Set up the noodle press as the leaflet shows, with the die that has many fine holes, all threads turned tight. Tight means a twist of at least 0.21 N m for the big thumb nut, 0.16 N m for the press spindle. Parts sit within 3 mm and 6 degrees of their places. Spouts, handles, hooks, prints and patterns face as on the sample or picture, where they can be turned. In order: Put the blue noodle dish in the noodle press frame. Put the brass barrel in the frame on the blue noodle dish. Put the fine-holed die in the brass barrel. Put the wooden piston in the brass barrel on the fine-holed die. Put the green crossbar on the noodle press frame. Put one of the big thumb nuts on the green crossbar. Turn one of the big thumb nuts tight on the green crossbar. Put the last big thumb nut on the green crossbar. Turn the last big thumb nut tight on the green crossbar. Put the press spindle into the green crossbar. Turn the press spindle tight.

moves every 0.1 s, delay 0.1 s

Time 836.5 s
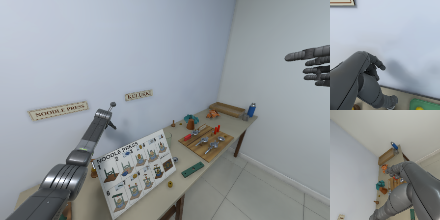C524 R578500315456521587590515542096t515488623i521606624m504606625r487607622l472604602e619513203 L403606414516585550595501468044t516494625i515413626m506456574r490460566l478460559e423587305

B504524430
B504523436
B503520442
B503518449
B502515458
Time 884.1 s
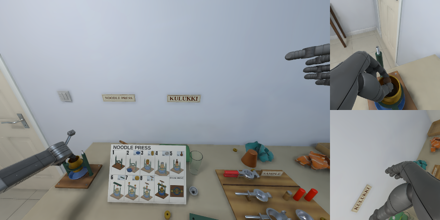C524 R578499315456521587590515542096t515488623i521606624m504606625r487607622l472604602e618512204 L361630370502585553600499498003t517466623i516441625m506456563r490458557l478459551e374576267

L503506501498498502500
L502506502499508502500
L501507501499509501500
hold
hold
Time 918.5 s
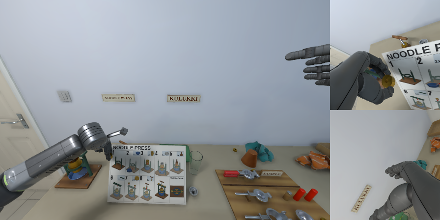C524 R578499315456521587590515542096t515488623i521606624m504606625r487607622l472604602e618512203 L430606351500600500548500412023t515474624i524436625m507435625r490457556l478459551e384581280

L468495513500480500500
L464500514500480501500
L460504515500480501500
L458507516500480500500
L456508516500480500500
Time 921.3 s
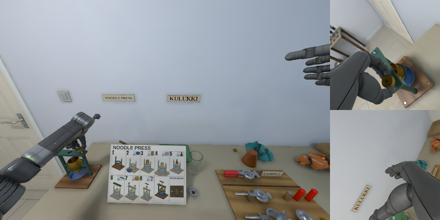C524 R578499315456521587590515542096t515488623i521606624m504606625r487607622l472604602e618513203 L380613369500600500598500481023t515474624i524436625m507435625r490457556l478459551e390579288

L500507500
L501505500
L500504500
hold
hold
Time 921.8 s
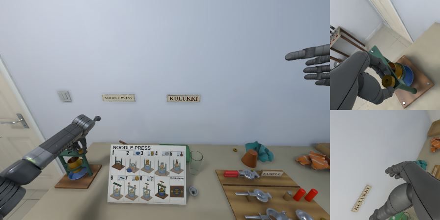C524 R578499315456521587590515542096t515488623i521606624m504606625r487607622l472604602e618513203 L380616369500600500598500480023t515474624i524436625m507436625r490457556l478459551e390580287

hold
Lt501494499i500503499m500502499
Lt499500500i500501500m500501500
Lt500501500i500499500m500499500
Lt500501500i500498500m500498500
Lt500502500i500497500m500497500
Lt500502500i500497500m500497500
Lt500508500i500491500m500491500r500502504l500500502
Lt500506500r500501504l500501503
Lt500504500i500494500m500494500r500502507l501502506
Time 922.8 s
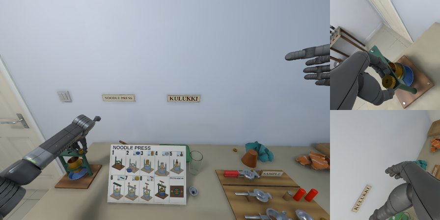C524 R578499315456521587590515542096t515488623i521606624m504606625r487607622l472604602e618513203 L380616369500600500598500481034t515479624i524430625m507430625r490458557l478459551e390580287

hold
Li500499500r500500503l500500503
Lr500500502l500500502
Lr500500502
hold
Lr500500502l501500501
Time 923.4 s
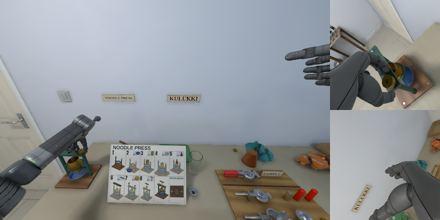C524 R578499315456521587590515542096t515488623i521606624m504606625r487607622l472604602e618513203 L380616369500600500598500481044t515483624i524424625m507424625r490459565l478461558e390580287

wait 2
L495500503
L489501505
L486500498
L486500489t500499500
L481500490t500495500
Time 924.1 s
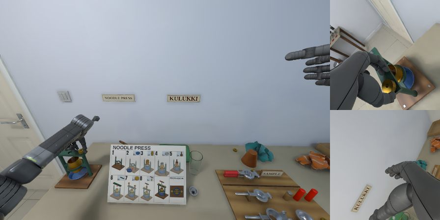C524 R578499315456521587590515542096t515488623i521606624m504606625r487607622l472604602e618513203 L377616370500600500598500480047t515487624i524424625m507424625r490459566l479461559e390580287

L478500497
L480500509t500489500
L486500518501499500500t503486500
L498500525t507486500
L510500524t510491500
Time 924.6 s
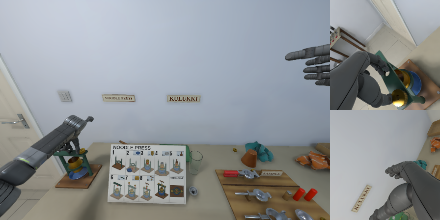C524 R578499315456521587590515542096t515488623i521606624m504606625r487607622l472604602e618513204 L369616371500600500598500480045t507484624i524424625m507424625r490459566l479461559e389579288

L520500513t509498500
L522499499t505502500
L517498486t499506500e490503491
L508498480t497506500
L498500478t495506500
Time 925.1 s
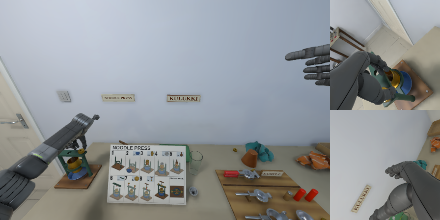C524 R578500315456521587590515542096t515488623i521606624m504606625r487607622l472604602e618512202 L376617374500600501598500481038t520477624i524424625m507424625r490459566l479461559e392579290

L490500481t492504500
L482500489t491500500
L478500498t492495500
L480500509t496491500
L486499518t500489500
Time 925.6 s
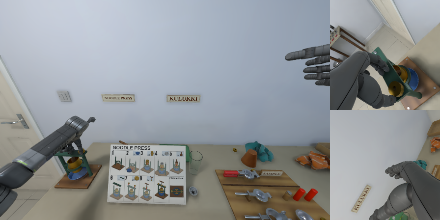C524 R578499315456521587590515542096t515488623i521606624m504606625r487607622l472604602e618513203 L372617368500600500598500481052t511492624i524424625m507424625r490459566l479461559e387580285

L498499524t505489500
L509500524t509492500
L519500514t511498501
L523500501t510504501
L520500488t506507501
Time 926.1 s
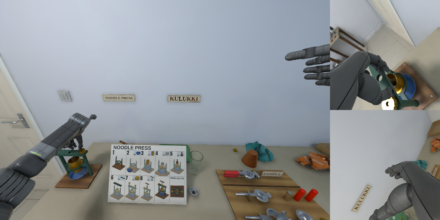C524 R578499315456521587590515542096t515488623i521606624m504606625r487607622l472604602e619513203 L372617375501600500598500481034t512473623i524424625m507424625r490459566l479461559e394578292

L512500480t502510501
L500500478t498510501
L490499481t494508501
L482499489t492503500
L478500498t491497500e494494496
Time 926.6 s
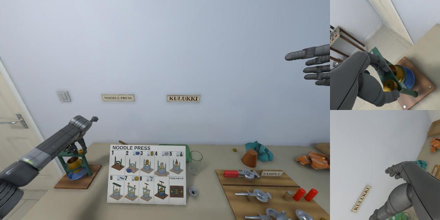C524 R578500315456521587590515542096t515488623i521606624m504606625r487607622l472604602e618513203 L376617369500600501598500481049t523488625i524424625m507424625r490459566l479461559e388581286

L480500509t492491500
L484499517t496485500
L495500523t503481500
L507500525t511481500
L519500516t514489500
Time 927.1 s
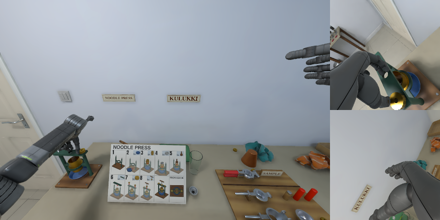C524 R578499315456521587590515542096t515488623i521606624m504606625r487607622l472604602e618512204 L369616372500600500598500481046t502485623i524424625m507424625r490459566l479461559e390578289

L524500503t513498501
L519500488t509504501
L512500480t505509502
L500500478t500512502
L491500480t495513502
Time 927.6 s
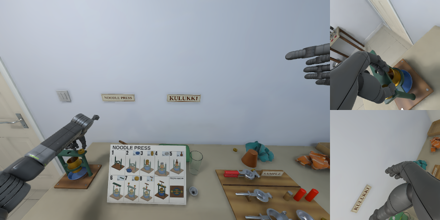C524 R578499315456521587590515542096t515488623i521606624m504606625r487607622l472604602e618512202 L376616372500600501598500481032t525471623i524424625m507424625r490459566l479461559e391579288

L482500487t490509501
L477500496t488502500
L478501508t487493500
L483500516t490484500
L491500522t496478500
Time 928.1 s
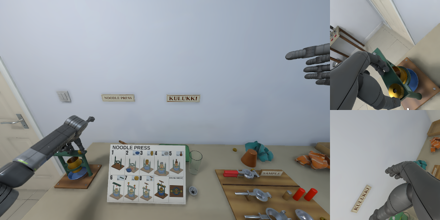C524 R578499315456521587590515542096t515488623i521606624m504606625r487607622l472604602e617512203 L371616369501600500598499480062t515501624i524424625m507424625r490459566l479461559e387580286

L502500523t507475500
L514500517t515476501
L523501506t520487501
L521501493t517500502
L514501483t512509502e486504486
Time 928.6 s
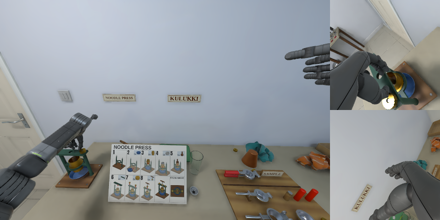C524 R578499315456521587590515542096t515488623i521606624m504606625r487607622l472604602e619512203 L374616375500600500598500480027t510466621i524424625m507424625r490459566l479461559e394579291

L503500479t505517504
L494500480t497522505
L486501486t493525505
L483501493t488527504
L484502502t482525503
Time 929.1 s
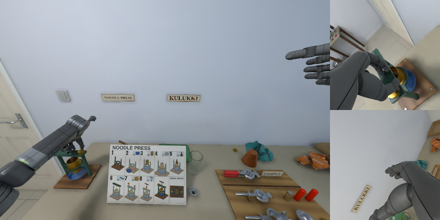C524 R578499315456522587590515542096t515488623i521606624m504606625r487607622l472604602e618512202 L374616368500600502598500481031t537470621i524424625m507424625r490459566l479461559e388579284

L489502511t477521502
L499502516t475515501
L508502516t477509500
L516502507t480505499
L520501496t480502498
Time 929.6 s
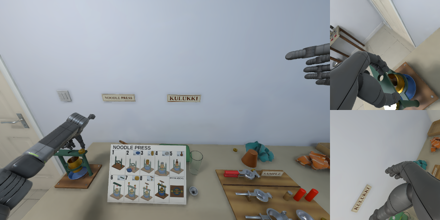C524 R578499315456521587590515542096t515488623i521606624m504606625r487607622l472604602e618512203 L370616375501600501598499482051t520491624i524424625m507424625r490459566l479461559e394578291

L517500485t484500498
L509499479t487497499
L498499479t495494500
L491499483t508493501
L485500492t513494501
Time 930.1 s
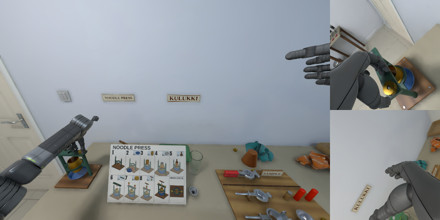C524 R578499315456521587590515542096t515488623i521606624m504606625r487607622l472604602e618512203 L376617370500600501598500481050t500490623i524424625m507424625r490459566l479461559e390581287

L483500498t512495501
L489500496
L499498491t506496500e491496491
L515499492t506496500e496499496
L527499498t502499500
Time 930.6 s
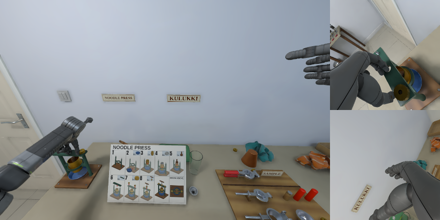C524 R578499315456521587590515542096t515488623i521606624m504606625r487607622l472604602e618512203 L371617365500600501598500481044t514484624i524424625m507424625r490459566l479461559e385580282

L529500509
L521498516t499500500
L511498515
hold
L500499501
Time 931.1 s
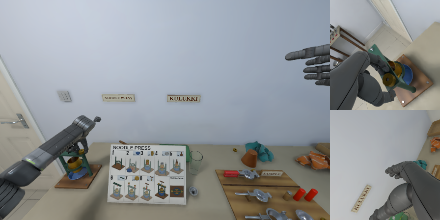C524 R578499315456521587590515542096t515488623i521606624m504606625r487607622l472604602e618512203 L381617369500600500598500481043t516482624i524424625m507424625r490459566l479461559e390581287

hold
hold
hold
L497500509
L492501516
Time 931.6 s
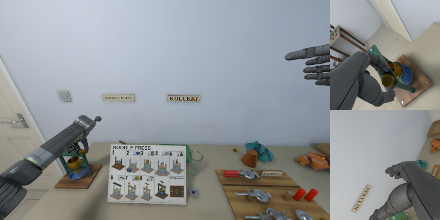C524 R578499315456521587590515542096t515488623i521606624m504606625r487607622l472604602e618513203 L381617369500600501598500481043t516482624i524424625m507424625r490459566l479461559e390581288

L488500515
L487500507
L492499495
L498499484t499500500
L497499480
